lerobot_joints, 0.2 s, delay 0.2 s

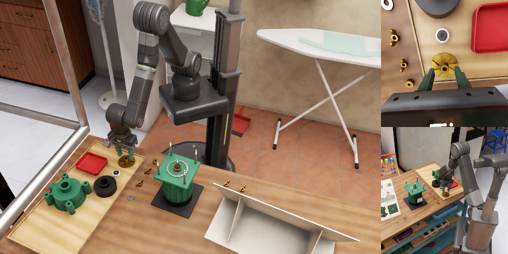R joints -43 48 94 0 38 -2, 446 274 51, 0 0 -100, 70 -71 0, 46. Torso joints 483. Base. Camera 552 1203 1037, -29 -68 -67, -92 38 2
{"j1.pos": -43.1, "j2.pos": 47.7, "j3.pos": 94.3, "j4.pos": 0.2, "j5.pos": 37.8, "j6.pos": -1.7, "grip.pos": 42, "t1.pos": 483.0, "forward.pos": 0.0, "left.pos": 0.0, "turn_left.pos": 0.0}

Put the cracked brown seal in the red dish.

{"j1.pos": -43.3, "j2.pos": 37.5, "j3.pos": 92.2, "j4.pos": 0.1, "j5.pos": 50.1, "j6.pos": -1.5, "grip.pos": 42, "t1.pos": 483.1, "forward.pos": 0.0, "left.pos": -0.1, "turn_left.pos": 0.0}
